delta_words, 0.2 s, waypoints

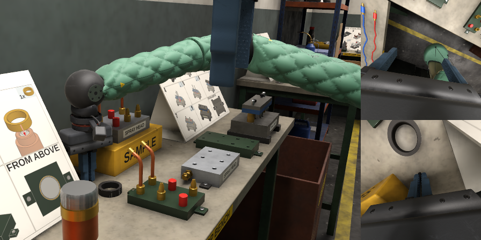R -201 391 817, 0 100 0, -70 0 -71, 6. L 55 52 381, 0 100 0, 27 0 96, 110. Camera 403, 1 28 96, 100 -4 0

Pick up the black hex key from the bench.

R up 1 tipaway 0 close 6 L right 0
